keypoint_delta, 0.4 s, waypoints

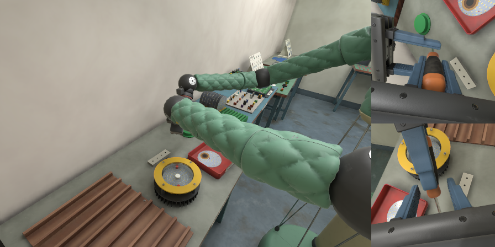R 21 470 716, -9 70 -70, -99 0 13, 50. L 19 456 695, 9 75 65, -10 66 -74, 27. Base. Camera 658, 5 53 84, 100 -9 0

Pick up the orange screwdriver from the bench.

R506450550 L501499500503483518497517479 B500500500
